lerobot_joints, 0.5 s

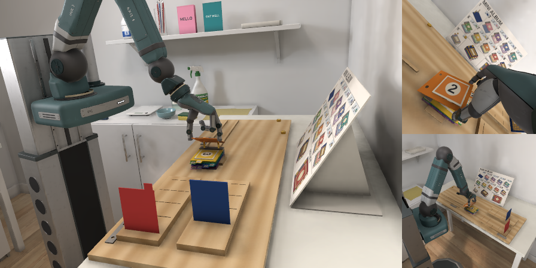R joints -13 26 135 -18 -3, 489 112 104, 0 -3 -100, 96 26 -1, 53, tips 16 0 125, 15 93 126, 6 44 71. Torso joints 723. Base. Camera 992 -650 414, -53 79 -31, 84 53 -9
{"j1.pos": -12.9, "j2.pos": 25.6, "j3.pos": 135.4, "j4.pos": -17.6, "j5.pos": -3.0, "grip.pos": 55, "thumb_x.pos": 15.6, "thumb_y.pos": 0.4, "thumb_z.pos": 124.6, "index_x.pos": 15.0, "index_y.pos": 92.6, "index_z.pos": 125.5, "middle_x.pos": 6.2, "middle_y.pos": 43.9, "middle_z.pos": 71.1, "t1.pos": 722.9, "forward.pos": 0.0, "left.pos": 0.0, "turn_left.pos": 0.0}

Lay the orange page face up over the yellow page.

{"j1.pos": -11.1, "j2.pos": 30.6, "j3.pos": 134.8, "j4.pos": -22.5, "j5.pos": -5.4, "grip.pos": 52, "thumb_x.pos": 15.5, "thumb_y.pos": 2.9, "thumb_z.pos": 124.8, "index_x.pos": 15.0, "index_y.pos": 90.0, "index_z.pos": 126.1, "middle_x.pos": 6.2, "middle_y.pos": 43.9, "middle_z.pos": 71.0, "t1.pos": 722.9, "forward.pos": 0.0, "left.pos": 0.0, "turn_left.pos": 0.0}
